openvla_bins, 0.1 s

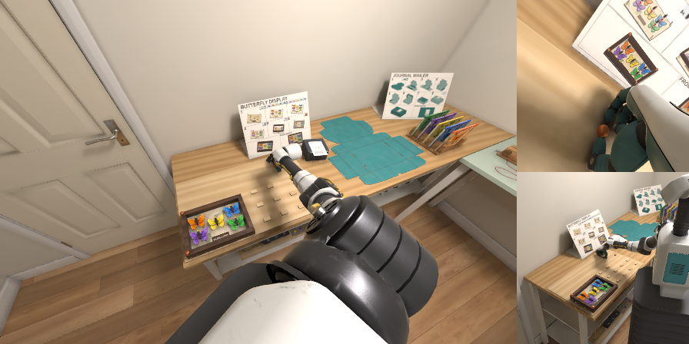R 96 -27 998, 0 66 75, -37 -70 61, 14, tips 17 26 106, 17 68 108, 6 44 74, -10 40 66, -21 39 60. Base. Head -46 49. Camera 739, 0 -66 -75

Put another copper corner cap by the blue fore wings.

128 128 128 128 128 128 36 128 130 128 128 126 128 128 128 128 128 128 128 128 128 128 128 128 128 128 128
